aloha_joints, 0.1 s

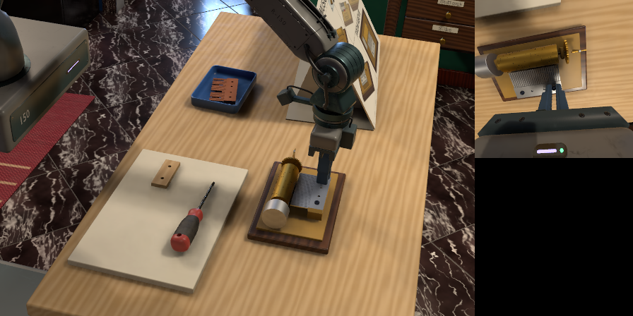R joints -21 68 -34 67 38 56 166, 707 42 59, 0 0 -100, 6 100 0, 7. Torso joints 596. Base. Camera 825 -1094 898, -20 79 -58, 96 27 4
[-0.364, 1.194, -0.585, 1.163, 0.666, 0.971, 2.906, 0.07, 0.596, 0.000, 0.000, 0.000]

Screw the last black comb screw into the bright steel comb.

[-0.364, 1.192, -0.581, 1.166, 0.662, 0.969, 2.891, 0.04, 0.596, 0.000, 0.000, 0.000]
